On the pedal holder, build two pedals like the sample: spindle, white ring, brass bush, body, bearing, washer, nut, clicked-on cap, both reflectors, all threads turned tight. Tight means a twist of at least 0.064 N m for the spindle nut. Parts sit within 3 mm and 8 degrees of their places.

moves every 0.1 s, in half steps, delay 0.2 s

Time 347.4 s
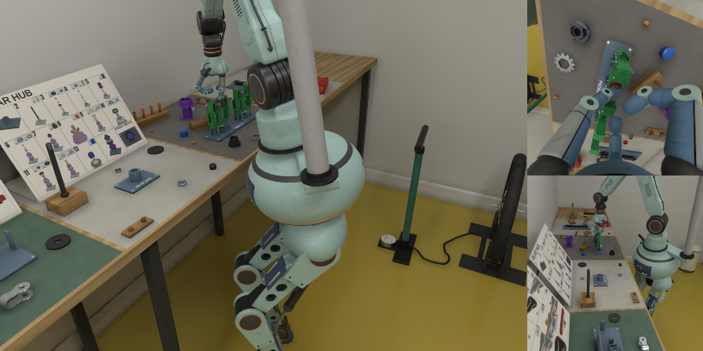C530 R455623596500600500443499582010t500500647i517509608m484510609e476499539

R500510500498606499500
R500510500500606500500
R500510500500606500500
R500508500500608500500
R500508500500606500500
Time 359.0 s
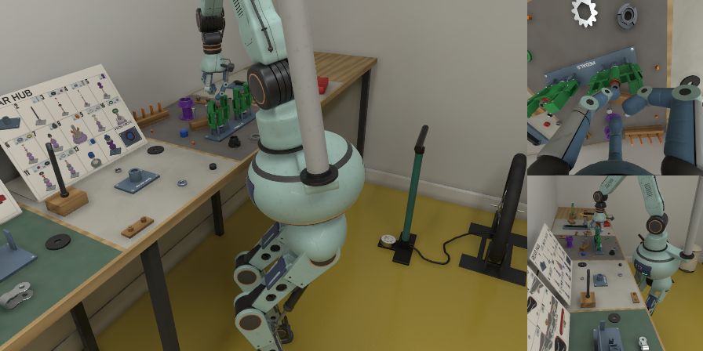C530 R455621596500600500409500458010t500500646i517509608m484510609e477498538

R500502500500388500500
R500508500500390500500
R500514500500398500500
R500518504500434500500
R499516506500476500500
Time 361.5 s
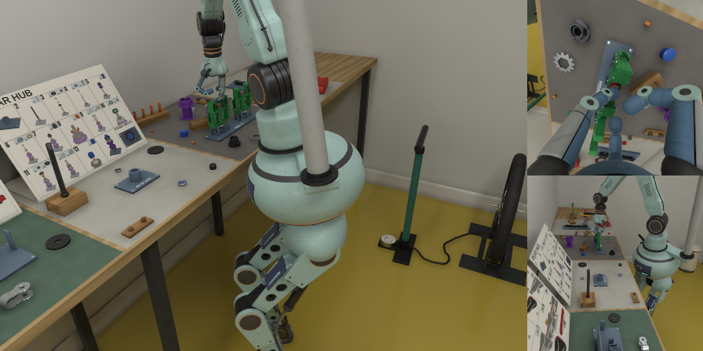C530 R455623596500600500442500582010t500500646i517509608m484510609e476499540

R500508500498614499500
R500510500498614499500
R500510500500616500500
R500510500500612500500
R500510500500612500500
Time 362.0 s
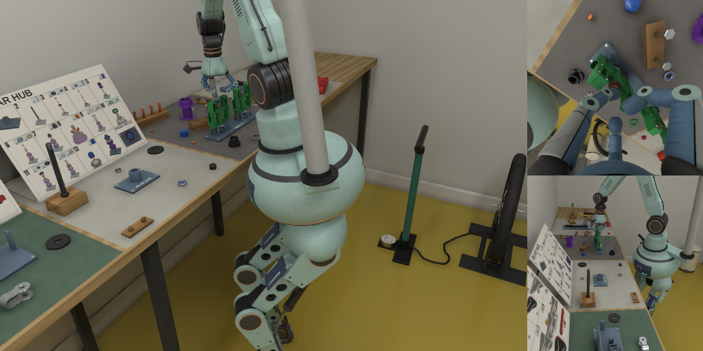C530 R455623596500600500542500591010t500500647i517509608m484510609e476499540

R498510499500614500500
R498510499500614500500
R500508500500616500500
R500508500500614500500
R500508500500614500500
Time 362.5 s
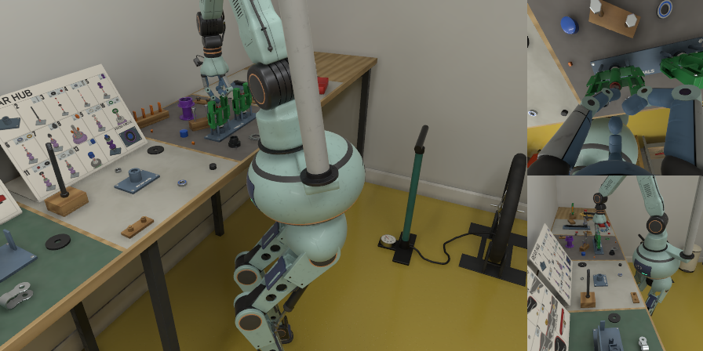C530 R455624596500600500600500509010t500501647i517509608m484510609e476499540

R500508500501614498500t500490504
R499508502501614498500
R500506500500604500500
R502492496500568500500
R503480495
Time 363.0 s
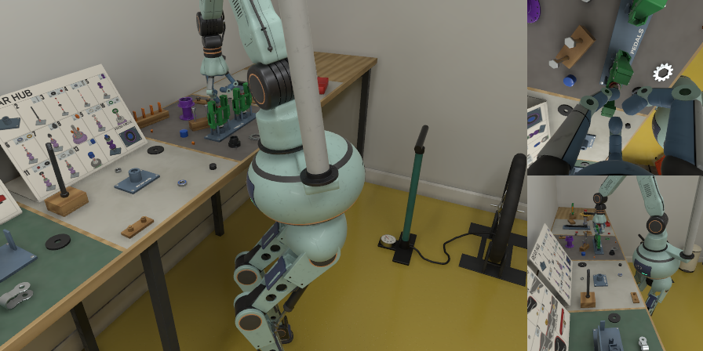C530 R455624596500600500560500420010t500499647i517509608m484510609e476499540

R502484496t500499501
R503492499500502500500t500507497
Rt500508496
R500500500t500506497
R500500500500494500500
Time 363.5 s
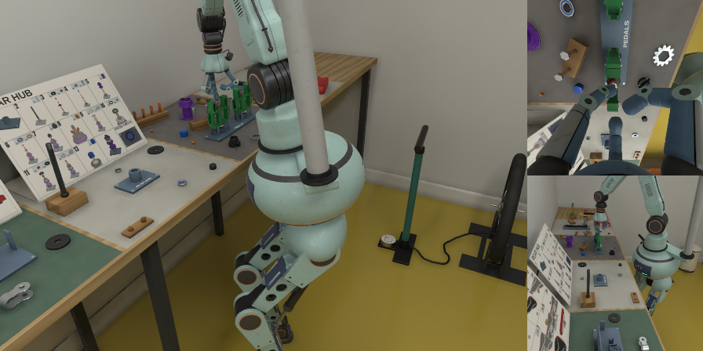C530 R456621595500600500550500414011t500497648i517509608m484510609e477498537

R499500502500458500500
R498502504500416500500
R497502503500394500500
R497502501500388500500
R499502502500390500500
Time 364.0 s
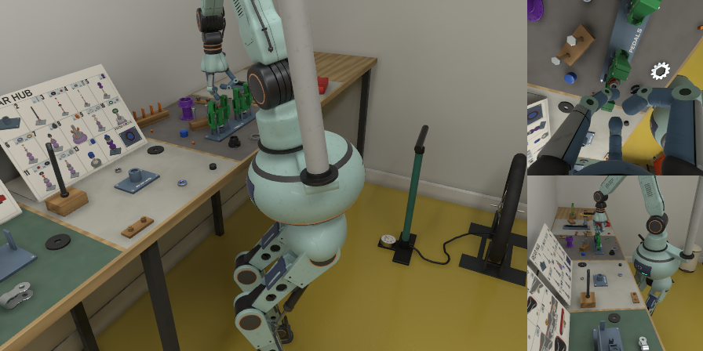C530 R455621596500600500587500451010t500500647i517509608m484510609e477498538

R499502502499390502500
R499502502499390502500
R500500500500388500500
R500500500500388500500
R500500500500388500500
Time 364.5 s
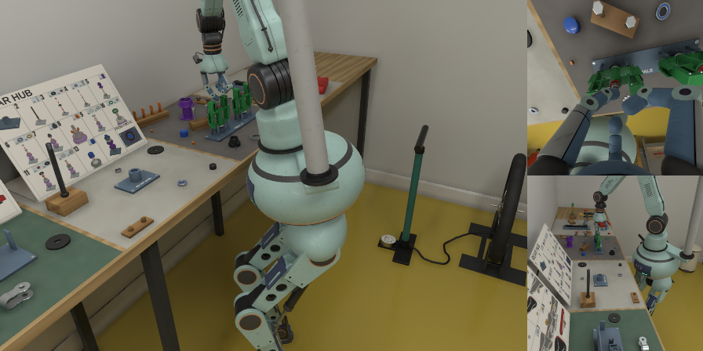C530 R455621596500600500587500550010t500500647i517509608m484510609e477498538

R500500500500388500500
R500500500499390502500
R500500500499390502500
R500500500500390500500
R500500500500386500500
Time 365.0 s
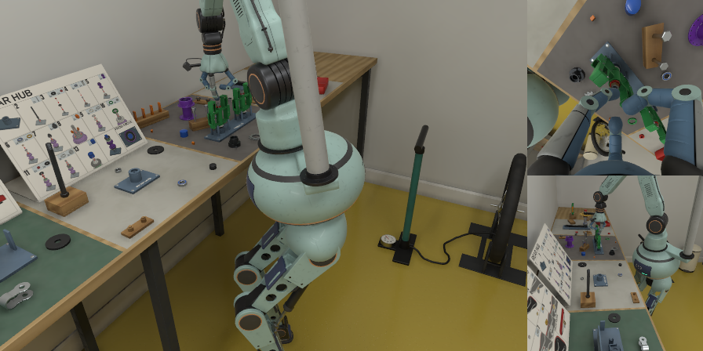C530 R455621596499600500501500600010t500500647i517509608m484510609e477498538

R500500500500388500500
R502500501500388500500
R500500500500390500500
R500500500500388500500
R500500500500388500500
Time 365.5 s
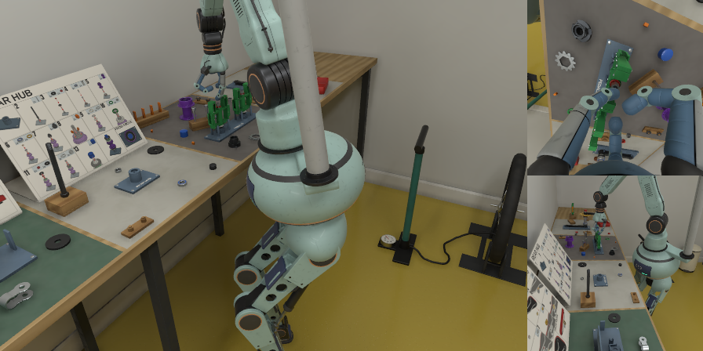C530 R455621596500600500414500550010t500500647i517509608m484510609e477498538

R500500500500388500500
R500500500500390500500
R500500500500388500500
R500500500500388500500
R500500500500390500500
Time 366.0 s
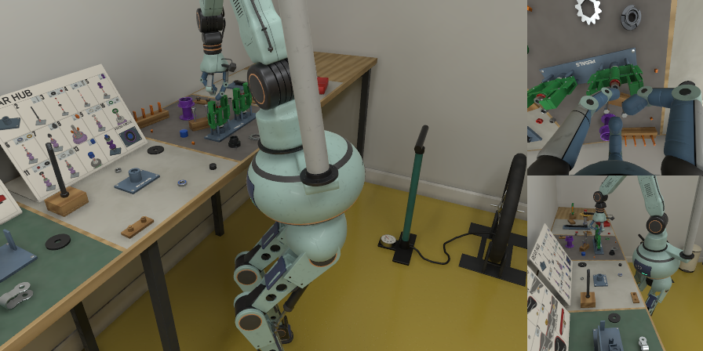C530 R455621596500600500413500450010t500500647i517509608m484510609e477498538

R500502500500388500500
R500508500500388500500
R500514500500394500500
R500516504500430500500
R499516506500474500500
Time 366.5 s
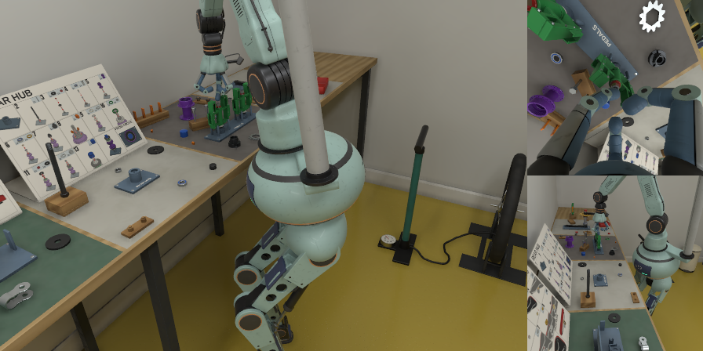C530 R455623596500600500498500400010t500500647i517509608m484510609e476499539

R499510506
hold
hold
R500506496500548500500t500496503
R502506492500594500500t500495503
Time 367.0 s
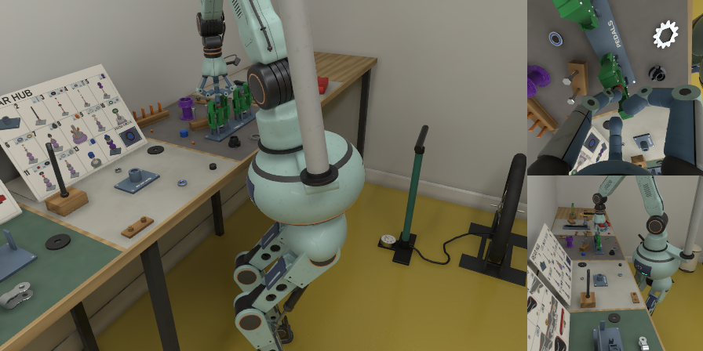C530 R455624597500600500510500401012t500503645i517509608m484510609e475499541

R502504492500612500500t500494504
R500506496500614500500t500494504
R498508499500614500500t500494503
R500508500500614500500
R501506498498616499500t500493504
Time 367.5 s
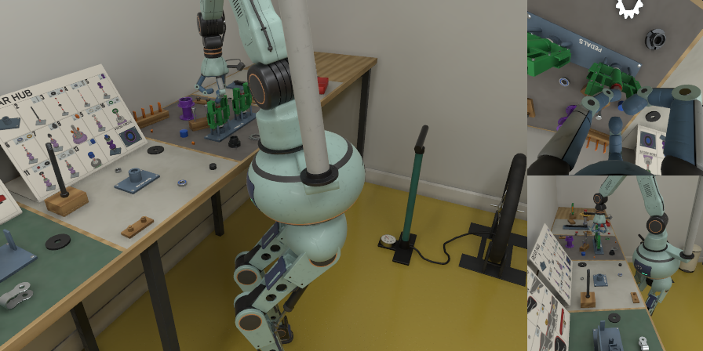C530 R455624596500600501425500434011t500502646i517509608m484510609e476499540

R501506498498614499500t500493504
R500506500500614500500t500493504
R500508500500614500500t500493504
R498508499498614499500
R498508499498612499500
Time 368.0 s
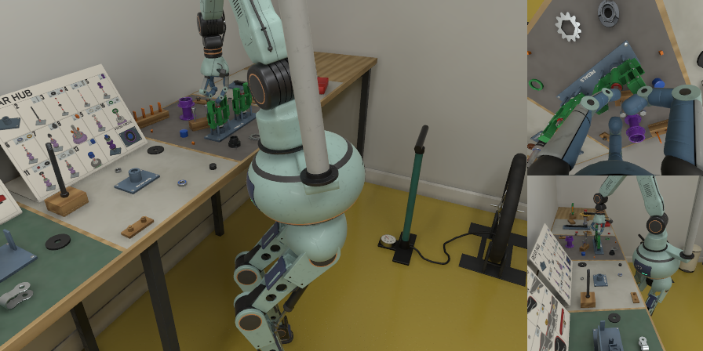C530 R455624596500600501406499533010t500501646i517509608m484510609e476499540

R500508500500614500500t500493504
R500508500500614500500
R500508500500614500500t500492504
R500508500498616499500
R500508500498614499500
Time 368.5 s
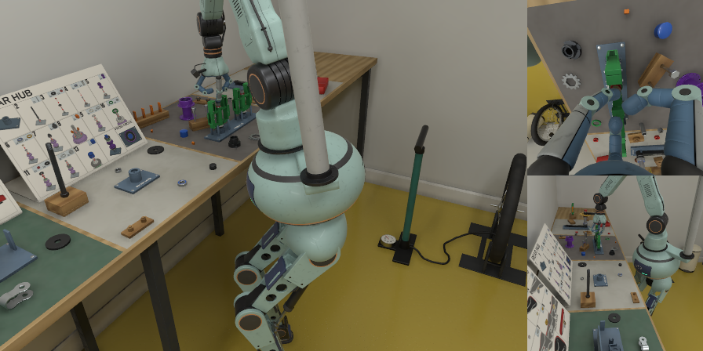C530 R455624596500600501481499598010t500500646i517509608m484510609e476499540

R500508500500612500500t500493504
R500508500500612500500
R500508500500614500500
R500508500500614500500t500494503
R500508500500616500500
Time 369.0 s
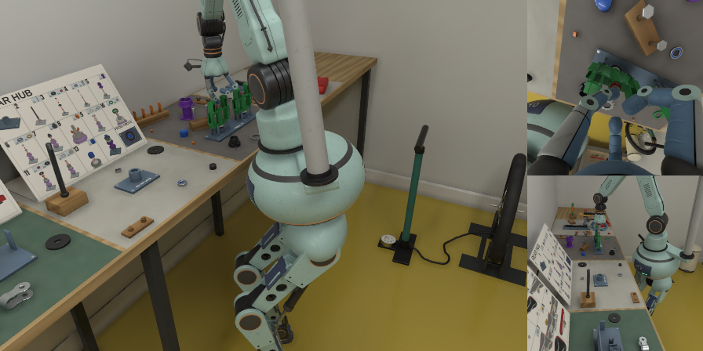C530 R455624596500600500575500566010t500499647i517509608m484510609e476499540

R500508500501614498500
R500508500501614498500t500495503
R500508500500614500500
R500508500500614500500
R502508501500614500500
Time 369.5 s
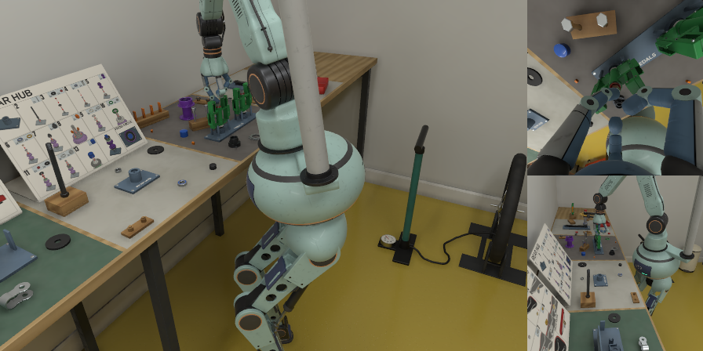C530 R455624596500600500595500468010t500500647i517509608m484510609e476499540

R503504499500606500500
R503492495500568500500
R503480493501526498500
R502482496t500497501
R501492498t500503498
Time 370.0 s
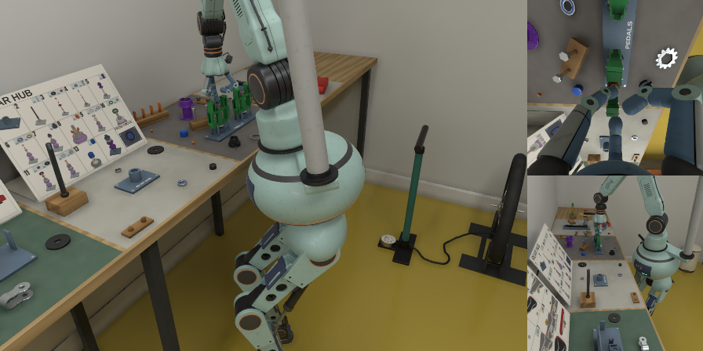C530 R455622595500600500551500414013t500495650i517509608m484510609e477498538

Rt500505497
hold
R499500502499492502500
R499500502497454501500t500501499
R499502502500412500500
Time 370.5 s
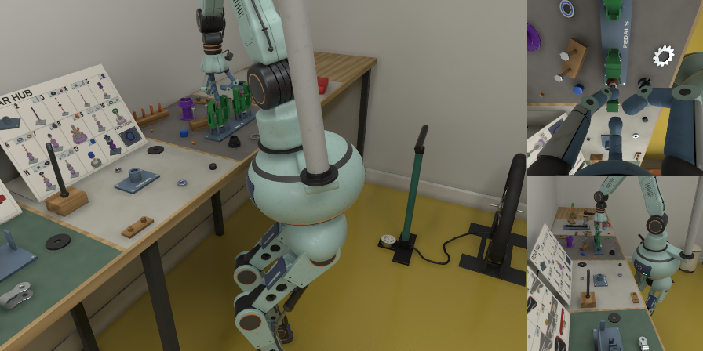C530 R455621595500600500552501415010t500499647i517509608m484510609e477498537

R498502504500392500500
R499502502500390500500
R499502502500388500500
R499502502500388500500
R499500502500388500500
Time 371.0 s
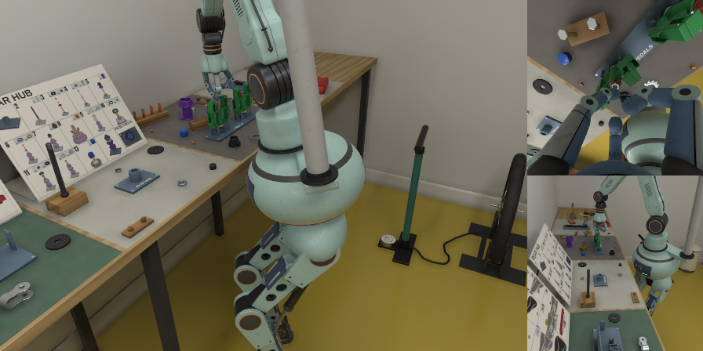C530 R455621596500600500600500492010t500500646i517509608m484510609e477498538

R499500502500388500500
R500500500499388502500
R500502500499388502500
R500500500500388500500
R500500500500390500500
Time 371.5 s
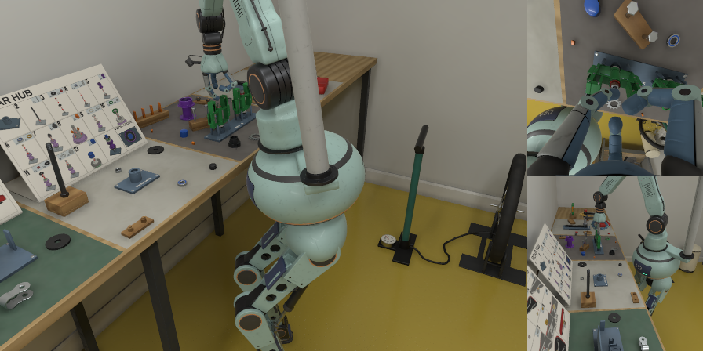C530 R455621596500600500557500582010t500500646i517509608m484510609e477498538

R500500500500390500500
R500500500500390500500
R500500500500388500500
R500500500500388500500
R500500500500388500500
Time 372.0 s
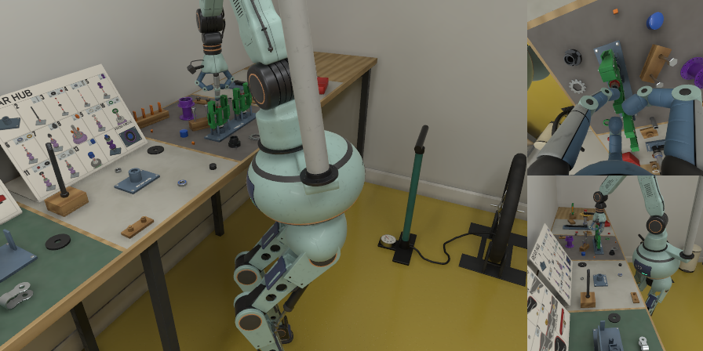C530 R455621596500600500458500591010t500500646i517509608m484510609e477498538

R500500500500388500500
R500500500500388500500
R500500500500388500500
R500500500500388500500
R500500500500390500500
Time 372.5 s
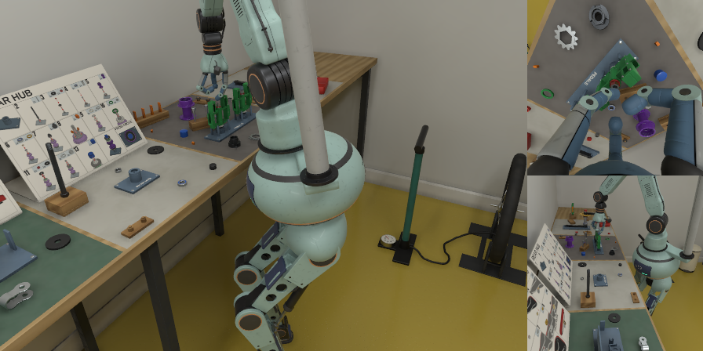C530 R455621596500600500400500509010t500500646i517509608m484510609e477498538

R500500500500390500500
R500500500500390500500
R500500500500388500500
R500502500500386500500
R500508500500388500500
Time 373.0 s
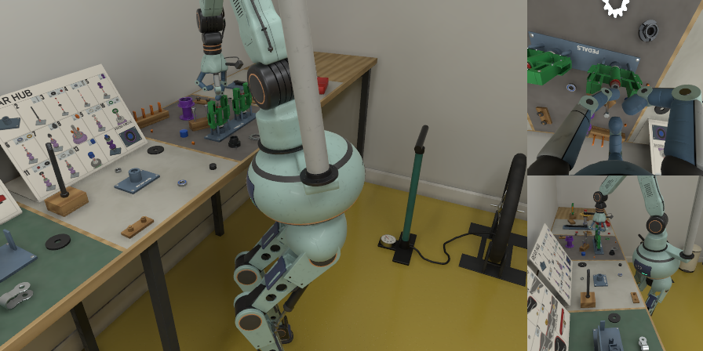C530 R455621596500600500442500418010t500500646i517509608m484510609e477498538

R502514501500398500500
R501518503500436500500
R499516506
R499508506500496500500
R499506502t500498502
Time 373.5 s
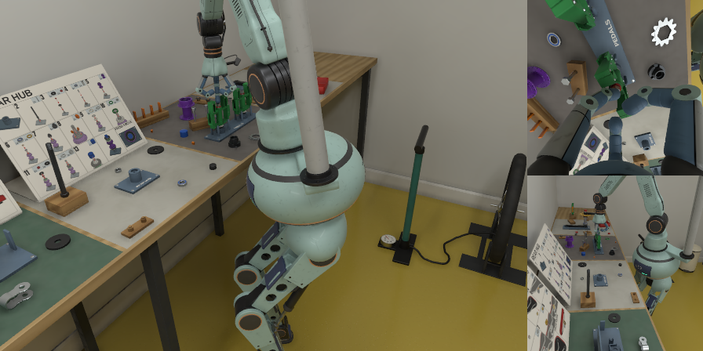C530 R455624597500600500509500400011t500502645i517509608m484510609e475499541

hold
Rt500496503
R500504500500504500500t500494504
R502504496500540500500
R501506494500584500500t500493504
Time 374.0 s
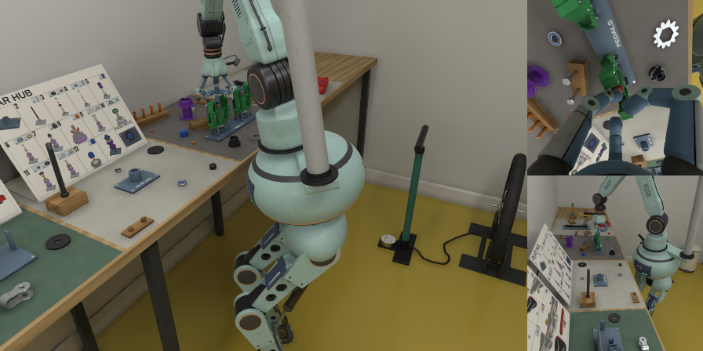C530 R455624597500600500509500400012t500504645i517509608m484510609e475500541

R501506494500608500500t500493504
R500506496500612500500t500492504
R499506497500614500500t500493504
R498506499500614500500
R500508500500614500500
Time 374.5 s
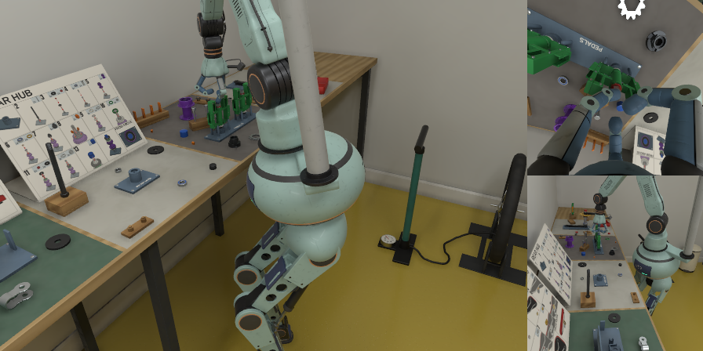C530 R455624596500600500427500431010t500501646i517509608m484510609e476499540

R500508500500612500500
R500508500498614499500t500493504
R498508499498614499500
R498508499500614500500
R500508500500616500500
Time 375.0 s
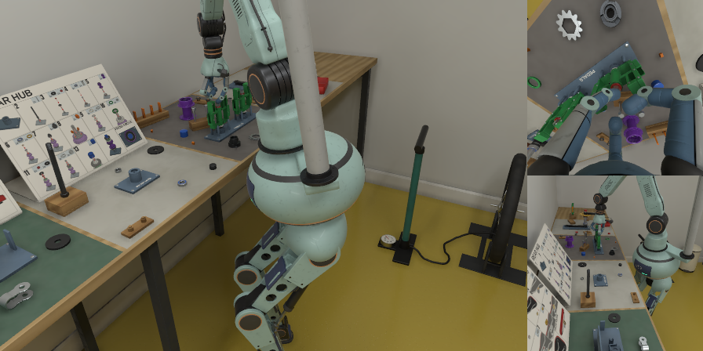C530 R455624596500600500404500528010t500501646i517509608m484510609e476499540

R500508500500614500500
R499508502500614500500
R500508500498614499500t500493504
R500508500498614499500
R500508500500614500500
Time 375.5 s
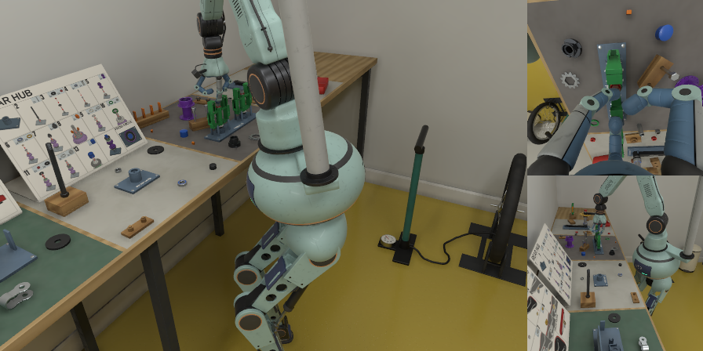C530 R455624596500600500477500597010t500500647i517509608m484510609e476499540

R500508500500614500500
R500508500500614500500t500493503
R500508500500616500500
R500508500500614500500
R499508502500614500500
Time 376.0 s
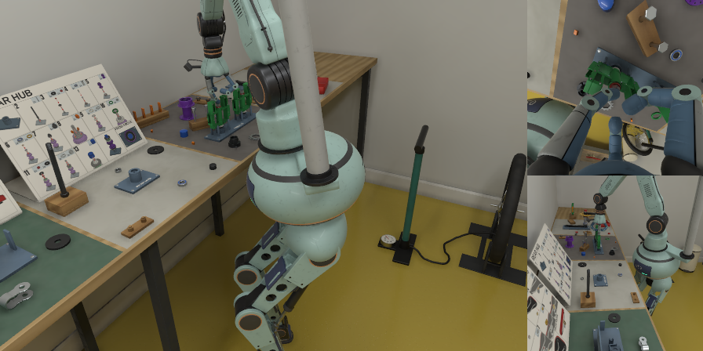C530 R455624596500600500572500569010t500499647i517509608m484510609e476499540

R499508502500614500500
R500508500500616500500t500494503
R500508500498616499500
R500508500498614499500
R500508500501614498500
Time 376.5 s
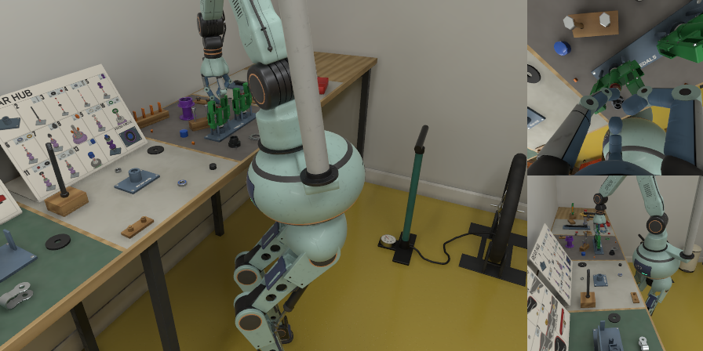C530 R455624596500600500596500472010t500499647i517509608m484510609e476499540

R501506498501612498500
R502494496500578500500t500494504
R504478495500532500500
R501462498
R498452504t500504498
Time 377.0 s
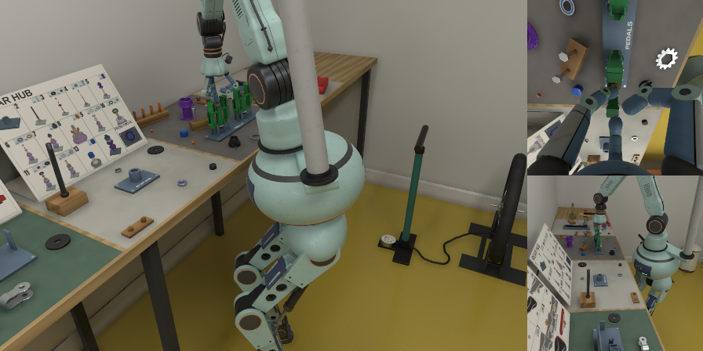C530 R455622596500600500550500414013t500495650i517509608m484510609e477498538

R497464505t500506497
R499486502t500505497
hold
R500500500t500501499
hold
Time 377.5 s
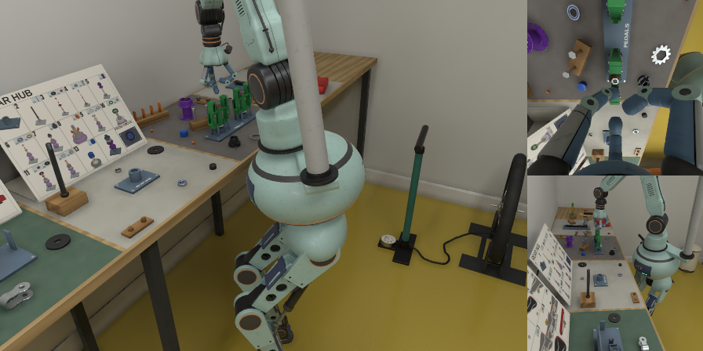C530 R455615596500600500550500413010t500500647i517509608m484510609e479496534

Rt500492503i502501508m498501507
Rt500467508i513508527m486507527
Rt500442507i536521538m464520538
Rt500436499i549529529m450528529
Rt500449492i538522513m462522513
Ri523513500m477514500
hold
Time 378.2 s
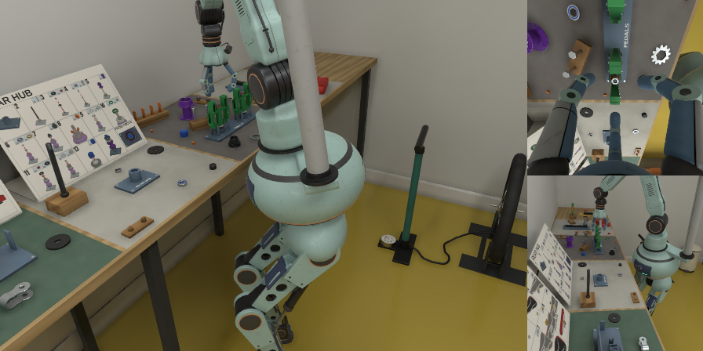C530 R455615596500600500550500413113t500437653i557533649m444532649e479496534

hold
R500500500497482501500t500502499i498499499m502499499
R500500500497462501500t500514500i490494500m510494500
R499500502497454503500t500512500
R499500502495452502500t500510499i491495499m509494499
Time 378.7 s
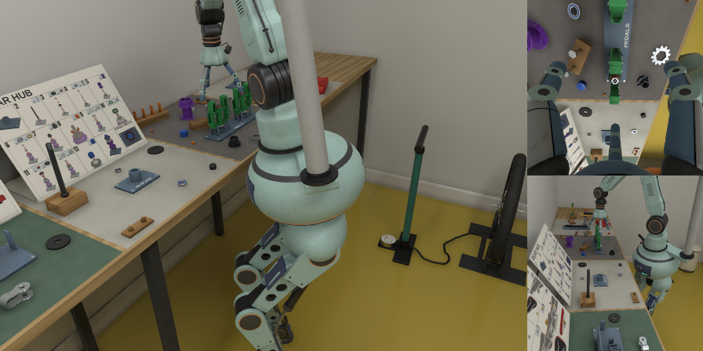C530 R455615596500600499558500418142t500420647i569539647m432540647e479497535

R500500500495446502500t500506499i491495499m509495499
R500500500496440505500t500505500i491495500m509494500
R500500500496438505500t500505500i490494500m510494500
R500502500496438505500t500506500i489494500m511494500
R500502500495440506500t500507500i490494500m510494500
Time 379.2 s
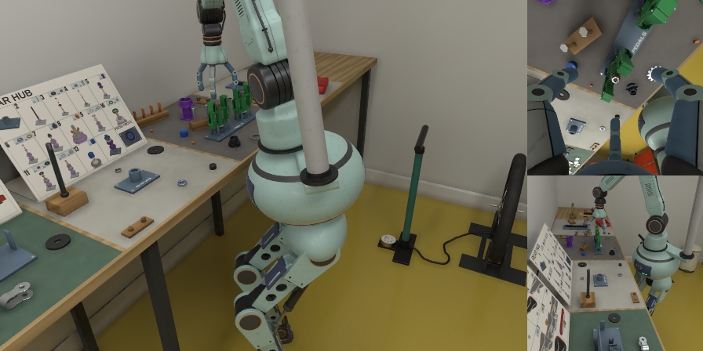C530 R455615596498600495590499457109t500436647i553531647m447531647e478497537

R502500501497438507500t500508500i490494500m510494500
R502500501497438507500t500508500i489494500m510494500
R499500502497438507500t500508500i489494500m510494500
R499500502496438509500t500509500i489494500m510494500
R500500500496438509500t500511500i489494500m511494500
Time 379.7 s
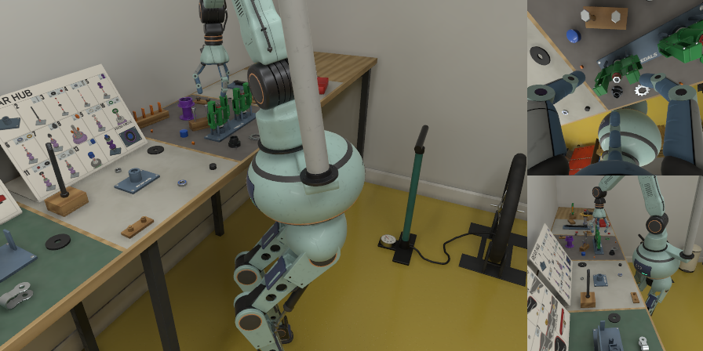C530 R455615596497599490599504514078t500447647i538522647m462522647e478498539

R500500500496440509500t500512500i489494500m511494500
R500500500498438510500t500512500i489494500m511494500
R500500500497438512500t500512500i489494500m511494500
R499500502497440512500t500512500i490494500m511494500
R501500503498444510500t500512500i495497500m505497500
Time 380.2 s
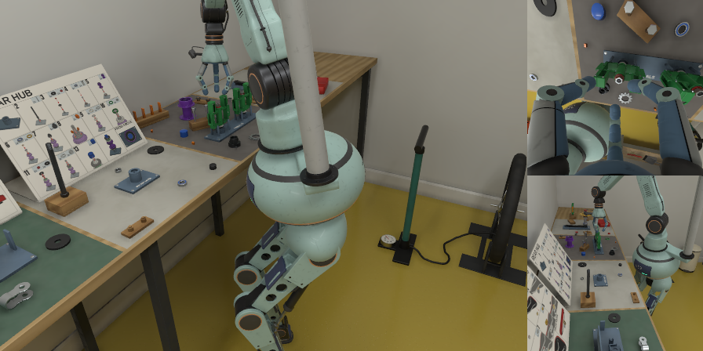C530 R455615596496599485574513566043t500464647i522513647m477513647e478499542

R502500501498450510500t500512500i496497500m505497500
R500500500498452510500t500509500i499499499m501499499
R500500500498458510500t500503498i492496497m508495497
R500500500499474506500t500504500i499499500m501499500
Rt500505498i494496497m506496497
